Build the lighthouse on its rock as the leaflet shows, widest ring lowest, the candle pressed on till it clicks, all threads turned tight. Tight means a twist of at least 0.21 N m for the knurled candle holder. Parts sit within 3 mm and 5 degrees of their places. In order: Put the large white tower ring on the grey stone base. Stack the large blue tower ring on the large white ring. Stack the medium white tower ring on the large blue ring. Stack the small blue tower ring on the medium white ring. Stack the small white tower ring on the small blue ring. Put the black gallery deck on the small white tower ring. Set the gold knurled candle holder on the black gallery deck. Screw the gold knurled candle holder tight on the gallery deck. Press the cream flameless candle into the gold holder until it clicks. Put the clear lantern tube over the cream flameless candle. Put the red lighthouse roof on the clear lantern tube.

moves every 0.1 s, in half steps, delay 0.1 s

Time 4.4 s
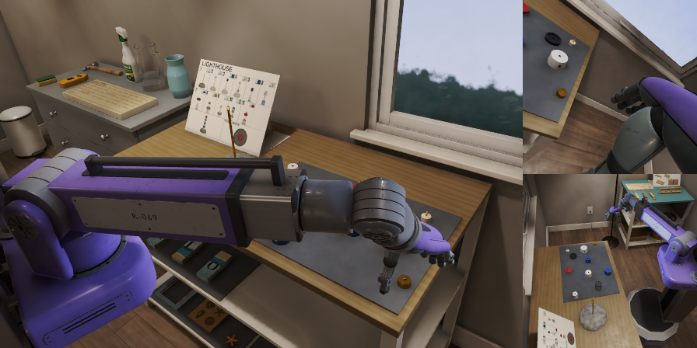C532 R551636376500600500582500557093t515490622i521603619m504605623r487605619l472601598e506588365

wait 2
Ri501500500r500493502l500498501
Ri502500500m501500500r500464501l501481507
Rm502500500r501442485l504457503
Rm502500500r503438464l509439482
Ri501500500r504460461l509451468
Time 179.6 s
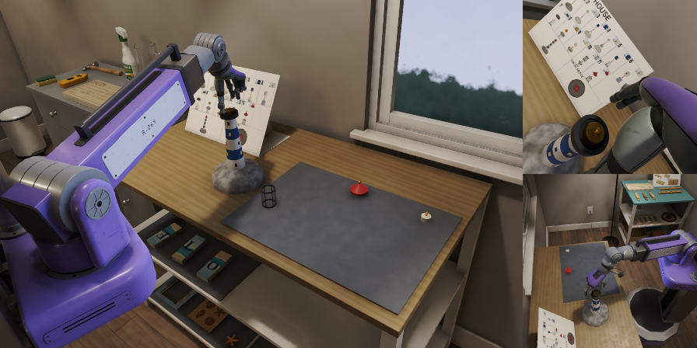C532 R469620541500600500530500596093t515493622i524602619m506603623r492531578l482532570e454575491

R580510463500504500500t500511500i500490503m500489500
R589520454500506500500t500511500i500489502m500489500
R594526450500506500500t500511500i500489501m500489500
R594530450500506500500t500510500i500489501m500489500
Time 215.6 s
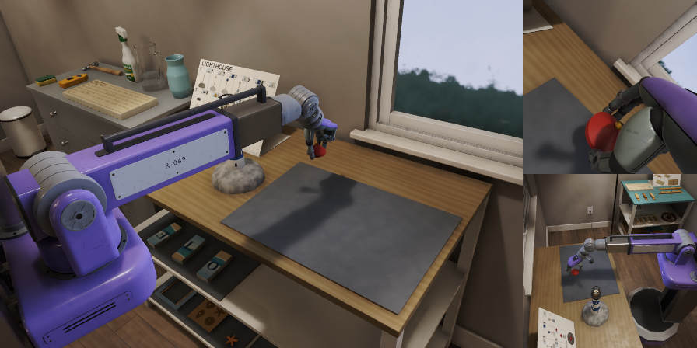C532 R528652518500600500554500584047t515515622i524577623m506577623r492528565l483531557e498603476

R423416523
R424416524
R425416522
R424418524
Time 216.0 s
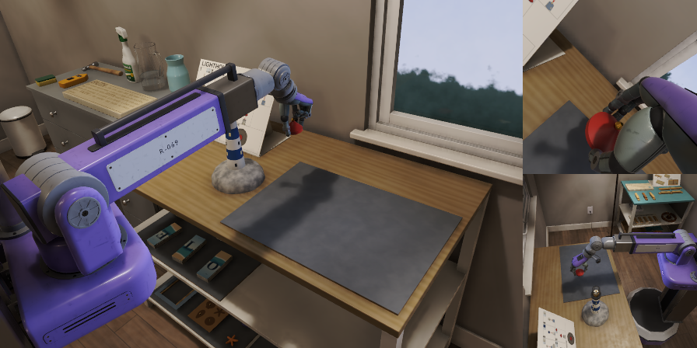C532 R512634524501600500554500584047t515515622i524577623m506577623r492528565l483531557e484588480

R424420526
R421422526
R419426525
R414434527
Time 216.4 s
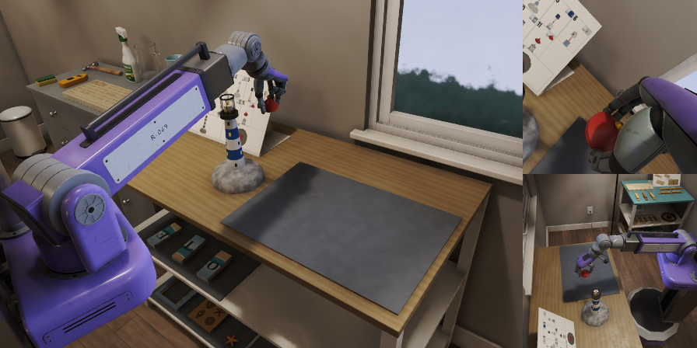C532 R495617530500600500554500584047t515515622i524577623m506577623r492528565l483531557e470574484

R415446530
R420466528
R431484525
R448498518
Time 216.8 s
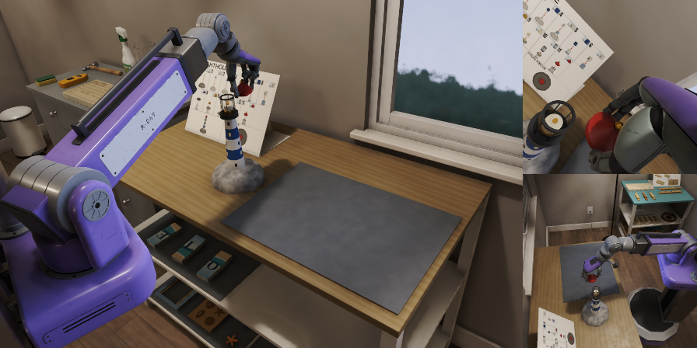C532 R477608536500600500554500584047t515515622i524577623m506577623r492528565l483531557e455565489

R466504514
R483504507
hold
hold
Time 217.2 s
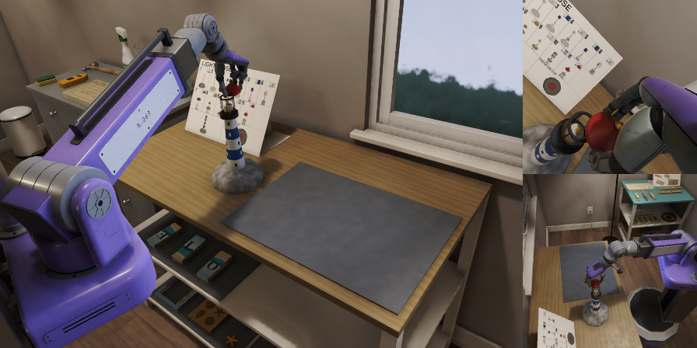C532 R471609539500600500554500584047t515515622i524577623m506577623r492528565l483531557e448566492

hold
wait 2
R502498496
hold
hold
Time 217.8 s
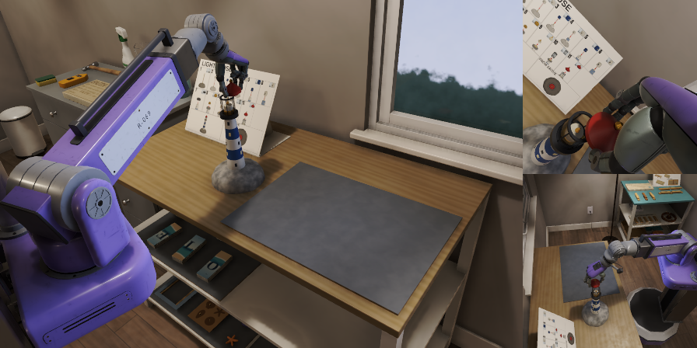C532 R471609539500600500554500584047t515515622i524577623m506577623r492528565l483531557e449566492

hold
R498500499
R495500502
R492498503
R491498504
R491498504
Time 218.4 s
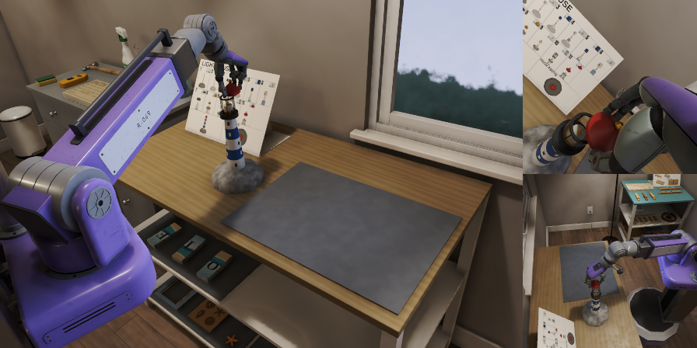C532 R470609539500600500554500584047t515515622i524577623m506577623r492528565l483531557e448566492

R491500504
R489500503502500501500
R489500503
R492500503
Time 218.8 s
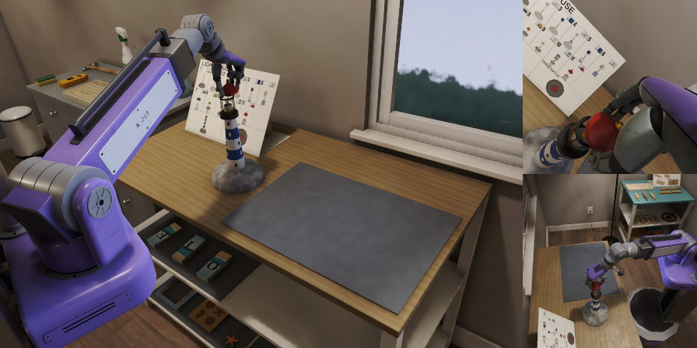C532 R468609541500600500554500584047t515515622i524577623m506577623r492528565l483531557e446566493

R492502503
R492504503
R496506500
R498508499
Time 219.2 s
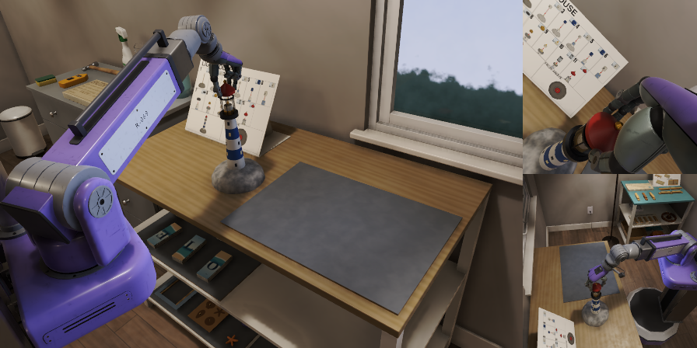C532 R466610542500600500554500584047t515515622i524577623m506577623r492528565l483531557e445567494

R501508498
R501508498
R501508498
R499508497
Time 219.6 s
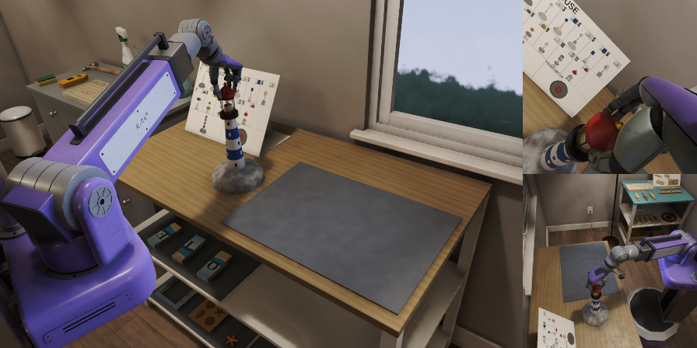C532 R466612542500600500554500584047t515515622i524577623m506577623r492528565l483531557e445568494

R499506497
R501498498
R501498498
hold
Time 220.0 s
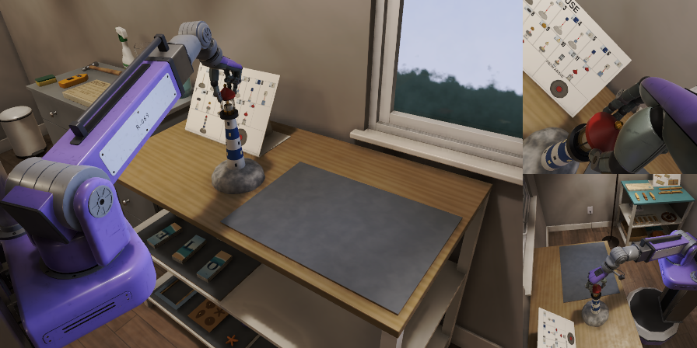C532 R466613542500600500554500584047t515515622i524577623m506577623r492528565l483531557e445569494

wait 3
Rt501515497
R500498496t500507499i499496500m500496499r500500499
R500496496t500499500i500501500m500501500r500500501
Rr499500500
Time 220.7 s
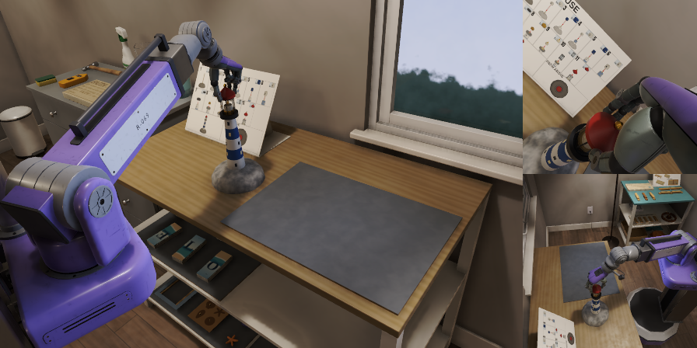C532 R466613542500600500554500584048t515515622i524578623m506578623r492528565l483531557e444569494

Rt500499500r500500499
Rt500499500i500501500m500501500r500500499
Rt500499500i500502500m500502500
R501498498t500497500i500503500m500503500
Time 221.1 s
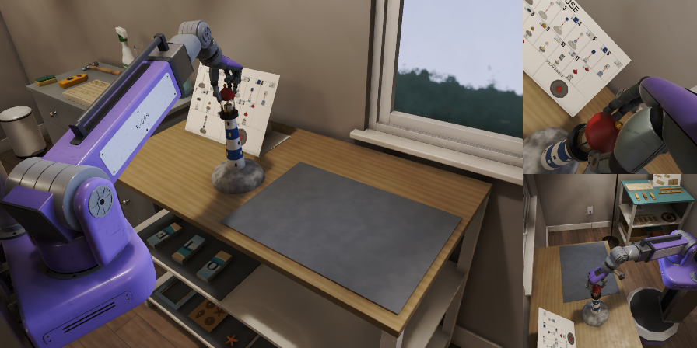C532 R466613542500600500554500584051t515513622i524579623m506579623r492528566l483531557e444569494

hold
Ri500503500m500503500r500500503l500500503
R499496497t500496500i500506500m500506500r500501506l499500505
R501492498t500493500i500509500m500509500l499501510
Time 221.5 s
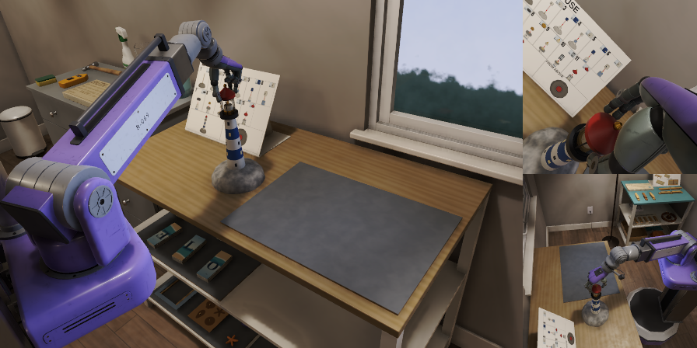C532 R466613542500600500554500584058t515510622i524583623m506583623r492528567l483531558e445569494

R502486496t500490500i500510499m500511500r500500505l499501506
R506474492i500508499r499502505l500501505
R510454485t500496500r499502505
R515444467r499502504l500501502
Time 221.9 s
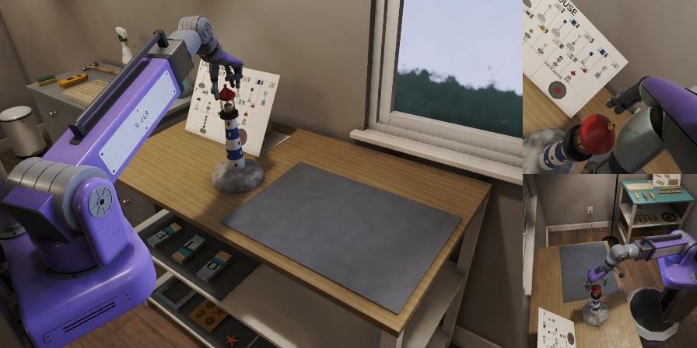C532 R467607541500600500554500584079t515500622i524594622m506594623r492530575l482532566e445565493

R518442444l500501502
R514452426l500500504
R504468419r500500501
R498482422
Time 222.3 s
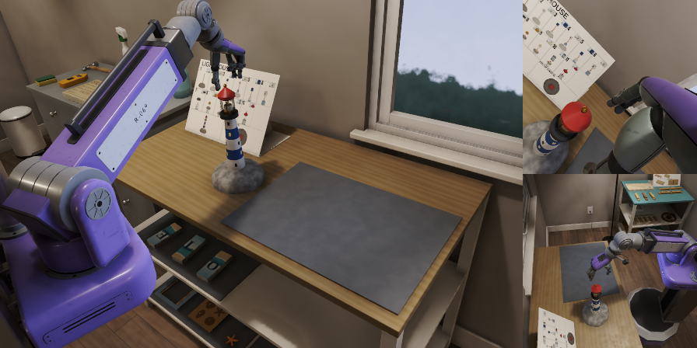C532 R469598527500600501554499584080t515500622i524595622m506595623r491531578l482532569e447557481

R497492444497500501500
R498498474
hold
hold
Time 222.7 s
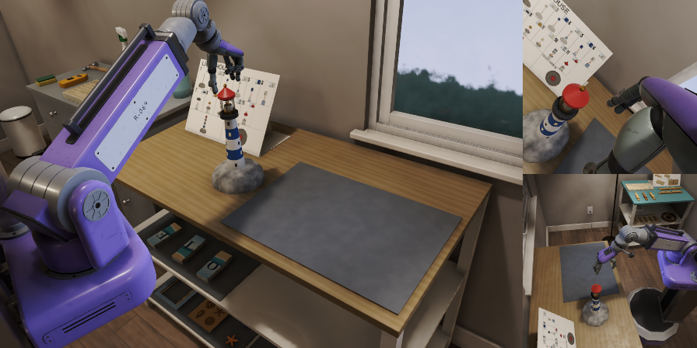C532 R469597520499600500554500584080t515500622i524595622m506595623r491531579l482532570e446557475

hold
hold
hold
hold
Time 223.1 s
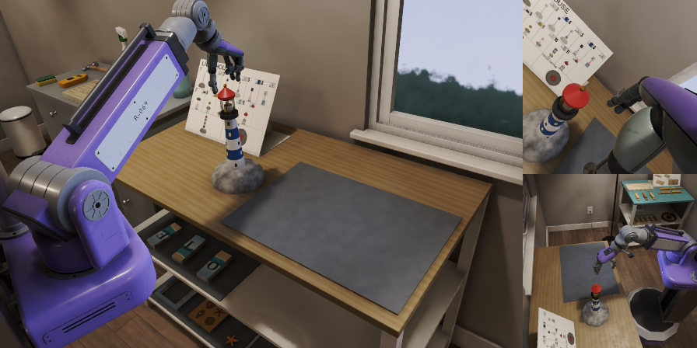C532 R469597520499600500554501584080t515500622i524595622m506595623r491531579l482532570e446557475

hold
hold
hold
hold
